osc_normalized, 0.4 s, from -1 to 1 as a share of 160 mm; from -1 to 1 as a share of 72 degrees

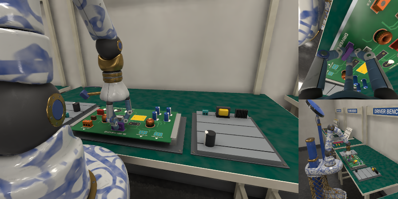R 320 108 49, -1 -1 -100, 93 37 -1, 5, tips 0 -14 145, 4 7 143, -5 7 144. Base. Camera 10 -267 299, 75 58 -33, 60 -80 -4

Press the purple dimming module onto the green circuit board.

[0.000, 0.000, 0.048, 0.000, 0.000, 0.000, 0.95, 0.000, -0.146, 0.114, 0.138, 0.102, 0.173, -0.141, 0.107, 0.179, 0.000, 0.000, 0.000]
